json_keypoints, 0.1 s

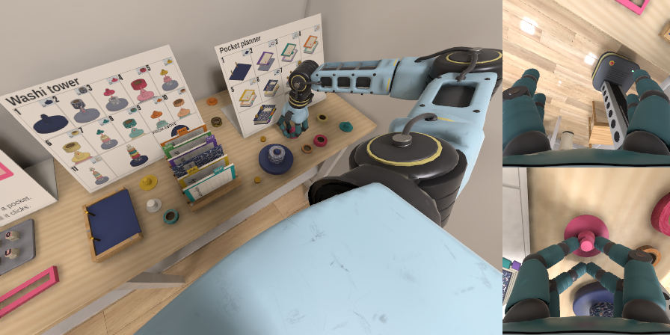R 379 -464 21, 0 0 -100, -99 -14 0, 15, tips 18 -15 130, 19 16 131, -19 6 127, -19 -6 127. L 267 432 248, -1 0 -100, 34 -94 -1, 112, tips 19 66 131, 19 -66 131, -19 -66 131, -19 66 131. Base. Head -40 59. Camera 103 -44 557, 40 -33 -85, -64 -77 0
{"right": {"points": [378.4, -464.1, 140.5, 396.0, -461.8, 20.6, 361.2, -466.7, 20.5], "thumb": [18.2, -15.2, 130.1], "index": [18.6, 16.2, 130.6], "middle": [-18.6, 6.0, 126.7], "ring": [-18.6, -5.7, 126.9]}, "left": {"points": [267.7, 431.9, 368.3, 289.5, 370.5, 247.9, 244.5, 494.3, 248.7], "thumb": [18.6, 66.1, 131.0], "index": [18.6, -66.1, 131.0], "middle": [-18.6, -66.1, 131.0], "ring": [-18.6, 66.1, 131.0]}, "base": [0.0, 0.0, 0.000], "head": [-0.698, 1.024]}

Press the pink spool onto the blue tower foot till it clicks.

{"right": {"points": [378.6, -464.3, 139.6, 388.7, -462.7, 19.6, 368.7, -465.5, 19.6], "thumb": [18.3, -0.3, 123.9], "index": [18.6, -7.8, 119.5], "middle": [-18.6, -5.6, 121.1], "ring": [-18.6, 6.7, 120.3]}, "left": {"points": [267.9, 431.6, 368.4, 289.7, 370.3, 248.0, 244.7, 494.1, 248.9]}, "base": [-0.1, -0.2, 0.000]}
